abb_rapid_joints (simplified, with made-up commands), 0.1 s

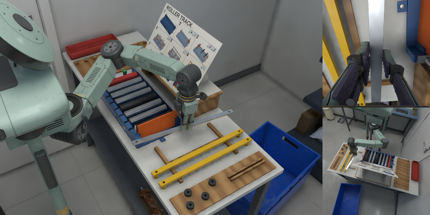R joints -41 104 76 110 72 97 -65, 650 -132 126, 0 -1 -100, 13 99 -1, 20. Torso joints 618. Base. Camera 86 -857 1076, 38 62 -68, 86 -52 1
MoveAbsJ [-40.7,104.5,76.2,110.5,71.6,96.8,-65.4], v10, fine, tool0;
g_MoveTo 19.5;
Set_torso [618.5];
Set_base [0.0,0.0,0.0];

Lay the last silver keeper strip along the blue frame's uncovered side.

MoveAbsJ [-47.5,104.3,70.8,116.4,68.4,100.2,-56.4], v300, fine, tool0;
g_MoveTo 8.7;
Set_base [-0.1,0.1,0.0];
